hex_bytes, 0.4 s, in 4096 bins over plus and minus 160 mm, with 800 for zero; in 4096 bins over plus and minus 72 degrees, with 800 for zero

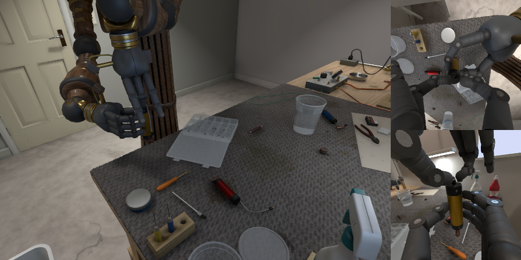R -154 295 529, 94 0 -34, -34 0 -94, 22, tips 0 -21 144, 23 19 146, 0 19 146, -23 19 146. L -156 247 528, 3 100 0, -49 1 87, 13, tips 0 16 129, 23 -102 129, 0 -15 130, -23 -100 131. Camera 543, -2 53 85, 100 4 0

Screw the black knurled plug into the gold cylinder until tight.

800800800800800800F1F8008008008008008008008008008008008007FC8038087FD8047FBF4B8007C280080080080080083B80080080D80D
